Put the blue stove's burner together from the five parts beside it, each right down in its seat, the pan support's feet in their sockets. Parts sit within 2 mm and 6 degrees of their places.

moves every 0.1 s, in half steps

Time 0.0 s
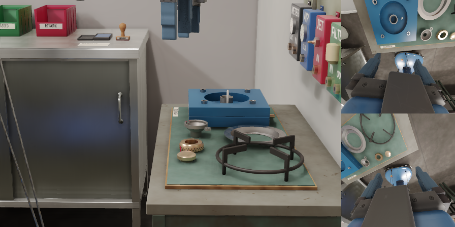C516 R500536539500600500469500405094e423497547 L510550640500600500469500405094e434515650

hold
B501499499
B504498498
B509496496
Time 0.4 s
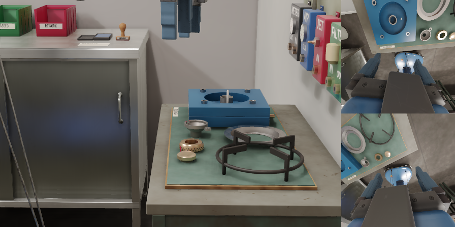C516 R500536538500600500469500405094e423497546 L510550639500600500469500405094e435515649

B513494493
B516491490
B520489489
R501502496 L501500496 B523488487
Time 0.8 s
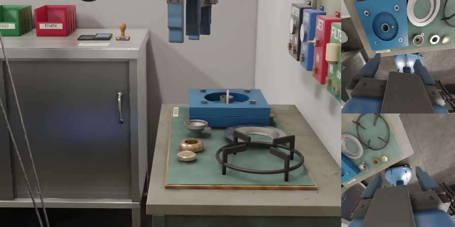C516 R505536526500600500466500406094e427497538 L518550627500600500466500406094e441515641

B525487486
B527486485
B529485484
B530484483
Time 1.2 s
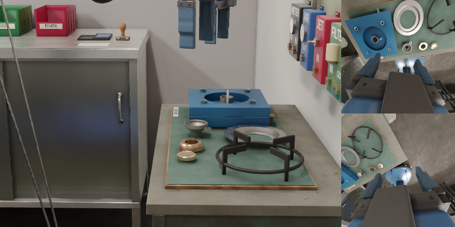C516 R510536509500600500462500408094e433497525 L528550609500600500461500408094e452515627

B530484482
B530484482
B530484483
B528485485
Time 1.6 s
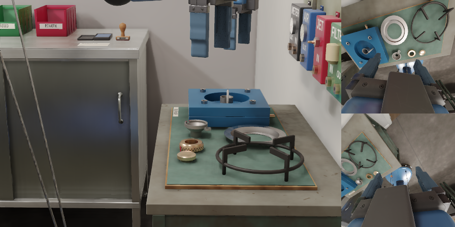C516 R515536489500600500457500410094e439497510 L538550588500600500456500410094e463515611

B526486485
B524487486
B522489488
B518491490
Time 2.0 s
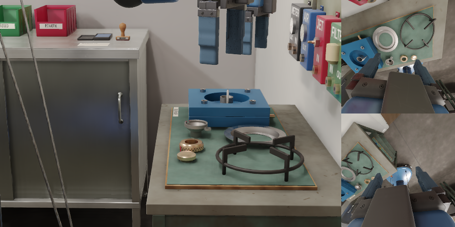C516 R518536474500600500453500412094e443497497 L545550572500600500453500412094e472515597

B515492491
B511494494
B507497496
hold
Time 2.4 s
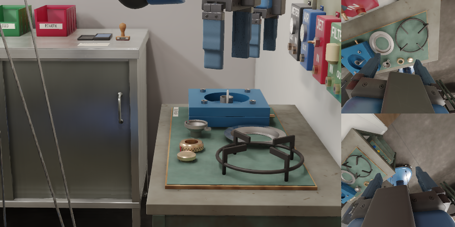C516 R519537468500600500451500413094e445497491 L548550565500600500451500413094e476515590

hold
hold
hold
hold
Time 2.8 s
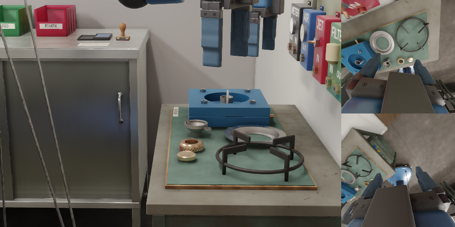C516 R519536469500600500452500413094e445497491 L548550566500600500451500413094e476515591

hold
L500512506500494500483
L500528517500486500500
L501548532500476500500
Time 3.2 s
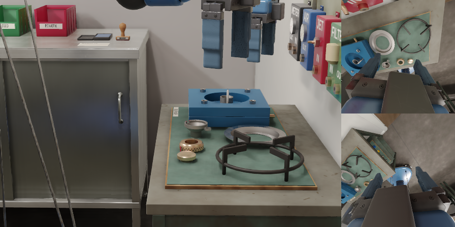C516 R519536468500600500451500413094e445497491 L548554568500600500458500409094e475516591

L501564545500468500500
L502574549500464500500
L504580550501462498500
L503582552501460498500
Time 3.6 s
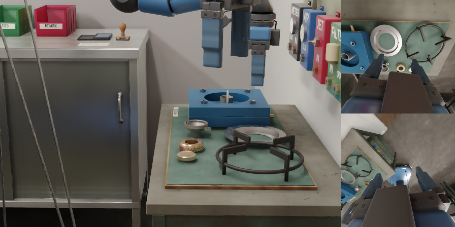C516 R519536469500600500451500413094e445497491 L549572580500600500485500401077e471518596

L503580552500460500500
L502580549500460500500
L502580549501462498500
L501574539501472498500
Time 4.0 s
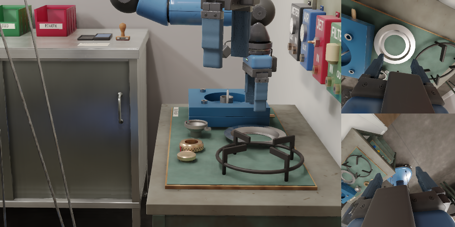C516 R519536468500600500451500413094e445497491 L549590590500600500515500401077e471519600

L502564524500482500500
L500544511500490500500
L501524503
L500508500
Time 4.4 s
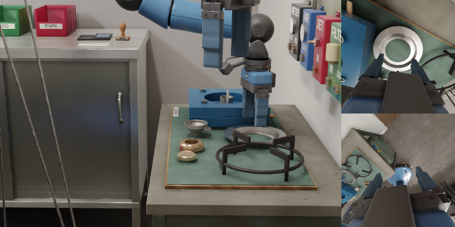C516 R519536468500600500451500413094e445497491 L550599593499600500521500402077e474517601

hold
hold
hold
hold
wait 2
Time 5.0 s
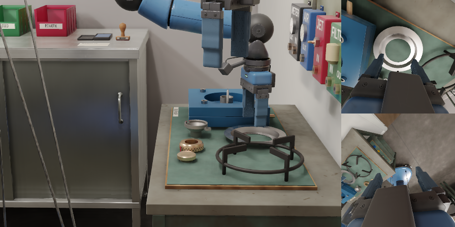C516 R519536468500600500451500413094e445497491 L550598593500600500521500402077e474517601

L499516502
L499532502
L499538502
L501540503
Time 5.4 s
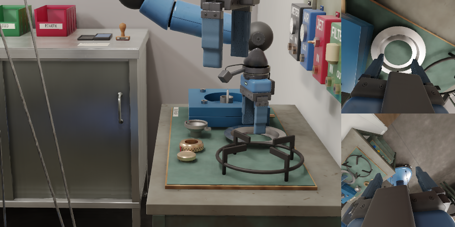C516 R519536468500600500451500413094e445497491 L550604593499600500521500402077e476516601

L502532501
L500522500501500498517
L498512499
L498506499
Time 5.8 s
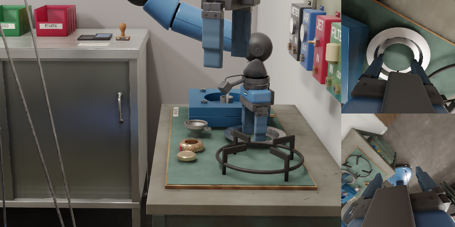C516 R519536468500600500451500413094e445497491 L550610593500600500521500402077e479514600

hold
hold
hold
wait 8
L499498502
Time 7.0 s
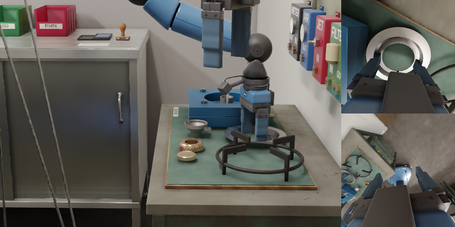C516 R519536468500600500451500413094e445497491 L550610593500600500521500402091e479514600

hold
hold
hold
L498484499
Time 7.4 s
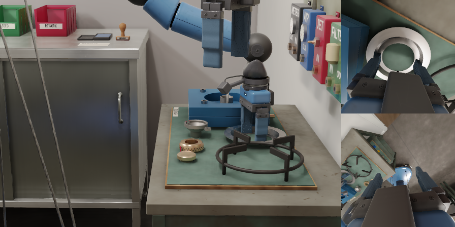C516 R519536468500600500451500413094e445497491 L550610593500600500521500402091e479514600

L500468500
L500450500
L500432500
L497422501
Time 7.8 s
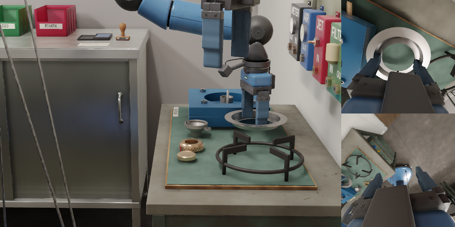C516 R519536468500600500451500413094e445497491 L550597593501600500521500402091e473517601

L497420503
L495426515499494502500
L491438531499484502500
L484462558500472500500
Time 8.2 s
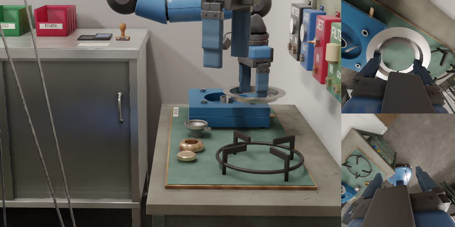C516 R519536468500600500451500413094e445497491 L548582598500600500529500404091e469520603

L478484581500462500500
L474498593500458500500
L472502596500456500500
L472502596500454500500
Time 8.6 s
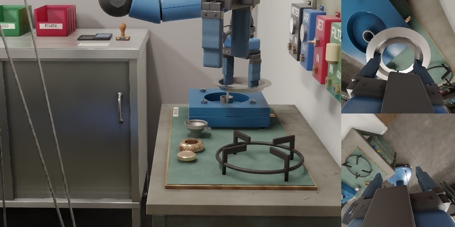C516 R519536468500600500451500413094e445497491 L543582619500600500559499419091e464522608

L471502594500456500500
L475500584502460501500
L479500573502466501500
L484502558500474500500
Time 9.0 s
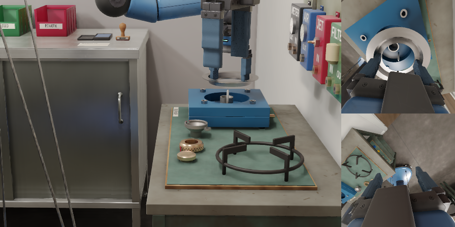C516 R519536468500600500451500413094e445497491 L537582637500600500580500440091e461522613

L489506543500480500500
L494508523502488501500
L497508509
L499504502
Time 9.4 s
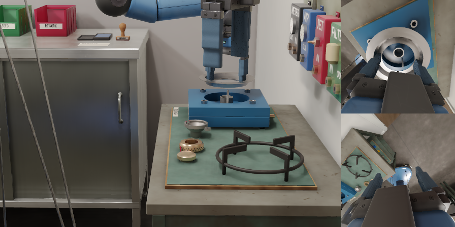C516 R519536468500600500451500413094e445497491 L536584642500600500584500446091e461522615

hold
hold
hold
hold
L501504498
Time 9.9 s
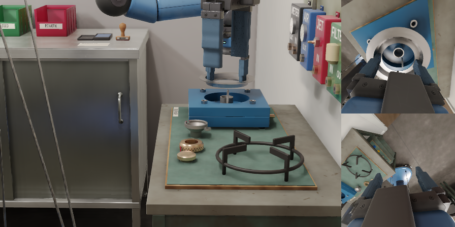C516 R519536468500600500451500413094e445497491 L536585642500600500584500446091e461522615

L501508498
L501516498
L501526498
L498536499
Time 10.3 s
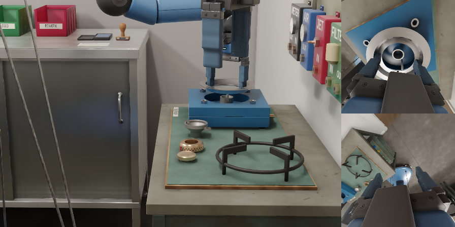C516 R519536468500600500451500413094e445497491 L537590641500600500584500446091e461522615

L499540502
L500536500
L500528500
L500520500
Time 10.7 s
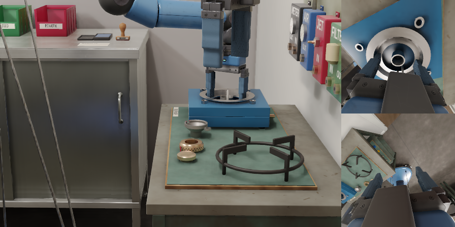C516 R519536468500600500451500413094e445497491 L537597641500600500584500446091e463522616

L498512499
L498506499
hold
hold
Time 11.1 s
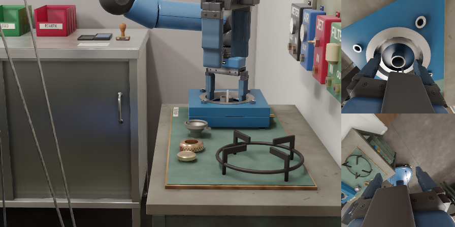C516 R519536468500600500451500413094e445497491 L537598641500600500584500446091e463521616

L500500500500500500490
L500500500500500500490
L497510497499500502490
hold
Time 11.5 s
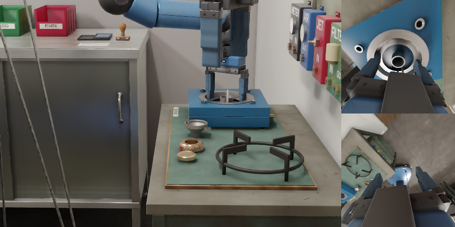C516 R519536469500600500451500413094e445497491 L537598642501600500584500446087e463521616

hold
hold
L498490499
L498474499
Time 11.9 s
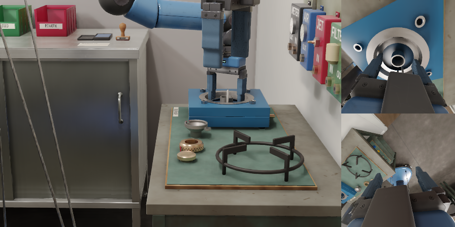C516 R519536468500600500451500413094e445497491 L537597641500600500584500446082e463522616

L494458492500494500500
L486452474500484500500
L471462450500472500493
L456482425500458500500
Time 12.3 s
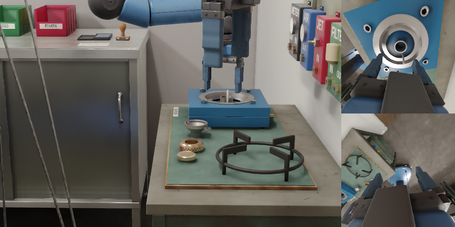C516 R519536469500600500451500413094e445497491 L532588633500600500592500460082e456524612

L449498410500450500500
L447506405500448500500
L447506405498446499500
L446506407497446501500
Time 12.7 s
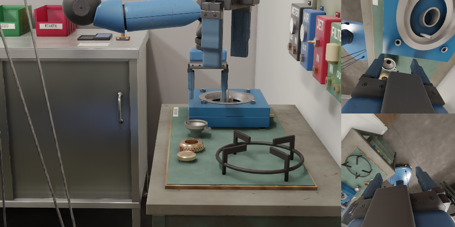C516 R519536468500600500451500413094e445497491 L520589612500600501600500500075e442527606

L455516418497452501500
L467530437500464500500
L479534463500478500500
L489530483
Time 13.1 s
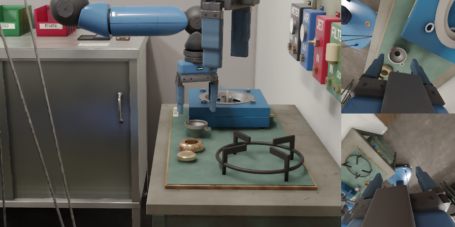C516 R519536468500600500451500413094e445497491 L513595600500600501597500523075e434527605

L498520495498498499500
hold
hold
hold
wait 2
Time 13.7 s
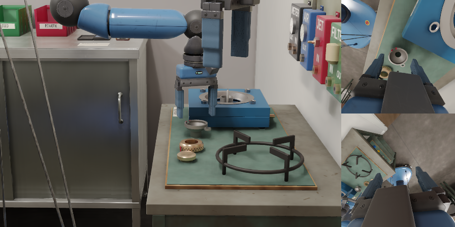C516 R519536468500600500451500413094e445497491 L513597600500600500597500523075e434527605

L500512500
L500524500
L502528501
L502528501
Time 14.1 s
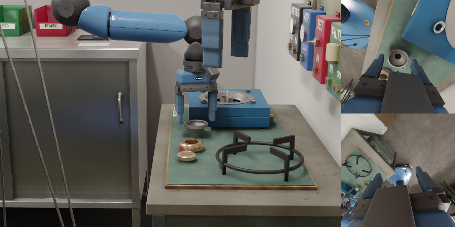C516 R519536468500600500451500413094e445497491 L513601600500600500597500523075e435527605

L500524500
L498516499
L498508499
hold
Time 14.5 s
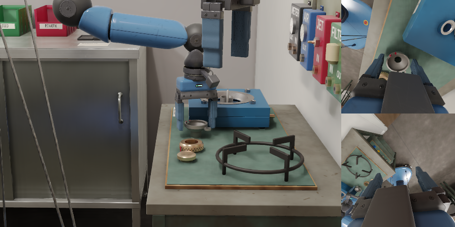C516 R519536468500600500451500413094e445497491 L513605600500600500597500523075e436527605

hold
L500500500500500500460
L500500500500500500460
L500500500500500500460
hold
L500498500500500500460
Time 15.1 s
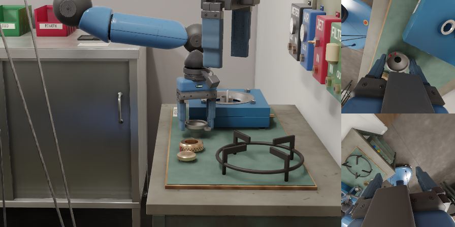C516 R519536468500600500451500413094e445497491 L513605600500600500597500523060e436527605

L500498500500500500460
L500500500500500500490
L500500500500500500490
L500498500500500500490
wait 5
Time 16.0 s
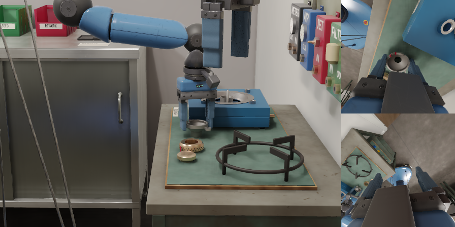C516 R519536468500600500451500413094e445497491 L514605600500600500597500523059e436527605

L498486499
L500470500
L499448502
L502430507500504500500
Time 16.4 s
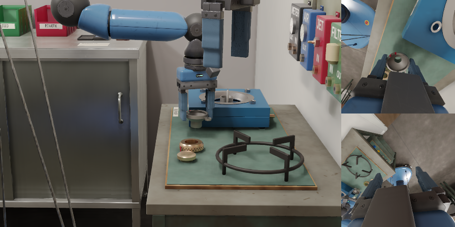C516 R519536468500600500451500413094e445497491 L513597600500600500597500523059e434527605

L511428523500514500500
L523436542499524502500
L537450564499538502500
L546464580500548500500
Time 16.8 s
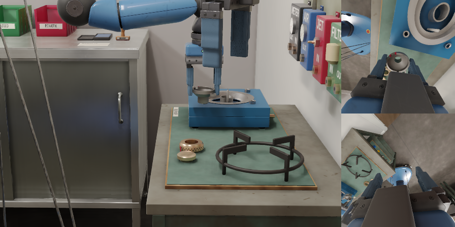C516 R519536468500600500451500413094e445497491 L520584611500600499600500500059e439527606

L550468586500550500500
L548468587502550501500
L546466586503552499500
L545468584501550498500
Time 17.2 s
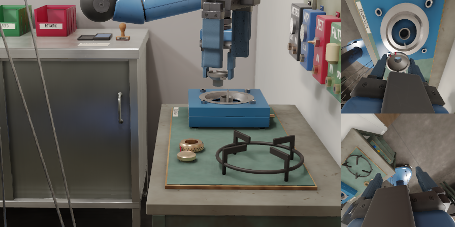C516 R519536468500600500451500413094e445497491 L531577631500600500592500462059e452525610

L539476571500542500500
L531488557502534501500
L521506537503524499500
L510520519501512498500
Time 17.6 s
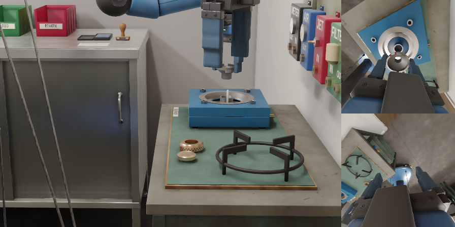C516 R519536469500600500451500413094e445497491 L537577642500600500581500442059e461522615

L504522506500504500500
L500516500
L498508499
hold
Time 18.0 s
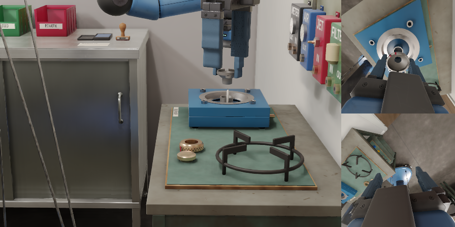C516 R519536468500600500451500413094e445497491 L537580642500600500581500441059e462522616

hold
L500498500
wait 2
L500506500
L500512500
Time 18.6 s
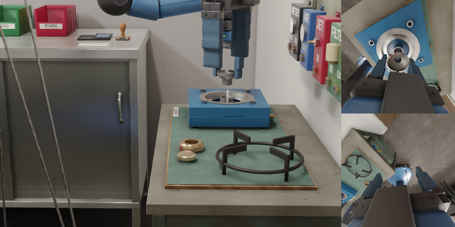C516 R519536468500600500451500413094e445497491 L537581642500600500581500441059e462522616

L500512500
L500512500500502500500
L500518500
L500526500
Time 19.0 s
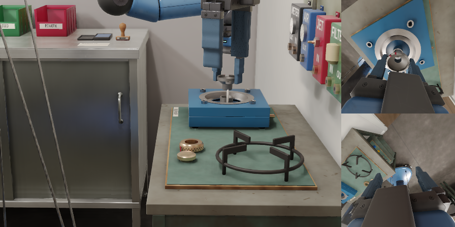C516 R519536468500600500451500413094e445497491 L537585642500600500580500440059e462522616

L500526500
L500520500
L498516499
L498516499
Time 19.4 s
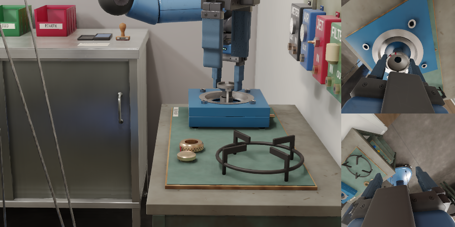C516 R519536468500600500451500413094e445497491 L537590642500600500580500440059e462522616

L498518499
L500518500
L499514502
L499512502
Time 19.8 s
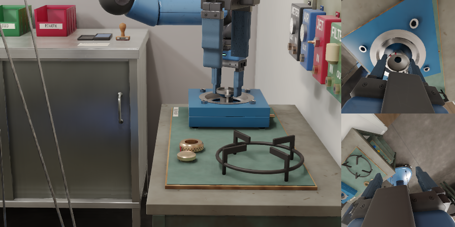C516 R519536468500600500451500413094e445497491 L537594642500600500580500440059e463521616

L500506500
hold
hold
L500500500500500500512
hold
